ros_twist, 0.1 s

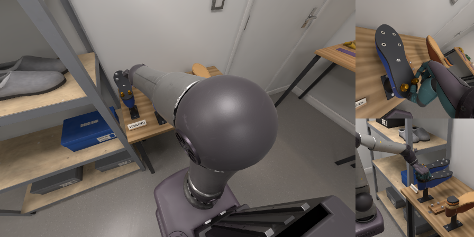R 466 3 168, 0 0 -100, 59 -81 0, 12, tips 19 28 105, 18 67 108, 7 44 64, -10 41 58, -22 40 52. Base. Camera 10 125 626, 56 -25 -79, -40 -91 0

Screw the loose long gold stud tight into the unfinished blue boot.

twist: {linear: {x: 0.007, y: -0.003, z: -0.003}, angular: {x: 0.00, y: 0.02, z: 1.67}}
gripper: {position: 0.012}
thumb: {thumb_x: -0.009, thumb_y: -0.010, thumb_z: 0.005}
index: {index_x: 0.000, index_y: 0.000, index_z: 0.000}
middle: {middle_x: 0.000, middle_y: 0.000, middle_z: 0.029}
ring: {ring_x: 0.000, ring_y: -0.005, ring_z: 0.020}
little: {little_x: 0.004, little_y: -0.005, little_z: 0.025}
cmd_vel: {linear: {x: 0.000, y: 0.000}, angular: {z: 0.00}}
